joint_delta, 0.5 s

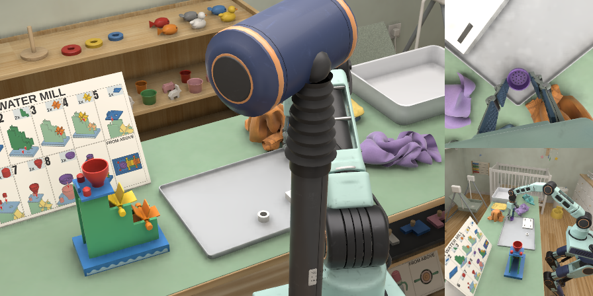R joints 13 56 -3 61 2 63 4, 656 -162 35, 0 -1 -100, 33 94 0, 55. Torso joints 274. Base. Camera -823 464 1070, 81 -22 -54, -29 -96 -3

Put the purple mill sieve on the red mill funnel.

R500475499484499541501491
